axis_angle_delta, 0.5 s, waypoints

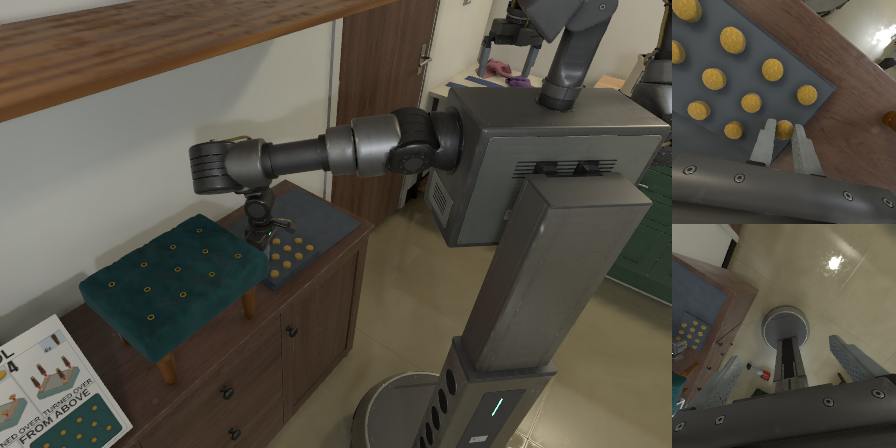R 381 -69 581, 0 0 -100, 0 -100 0, 110. L 288 555 55, 0 0 -100, -90 43 0, 22. Base. Camera -652 525 970, 76 -14 -64, -14 -99 6

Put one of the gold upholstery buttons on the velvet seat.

right position: 0.0 -0.1 0.0
left position: 0.0 0.0 11.8; rotation: -0.01 0.00 1.00 27.4; gripper: 0.0
base: 0.0 0.0 0.0
